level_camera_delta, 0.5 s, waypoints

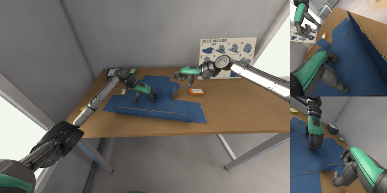R 188 312 469, -19 96 20, -68 -28 68, 28, tips 16 17 106, 16 76 108, 6 44 74, -10 40 66, -21 39 59. L -10 404 436, 1 99 12, -100 2 -8, 93, tips 13 9 123, 20 -99 125, 4 -98 125, -13 -100 122, -28 -98 106. Base. Camera 419, -2 65 76, 100 3 0

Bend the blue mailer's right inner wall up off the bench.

R584538424490491491501t500500500i500500500m500500500r500500500l500500500 L497521501498500499496t502496501i501500500m500499500r500500500l500498500 B500500500
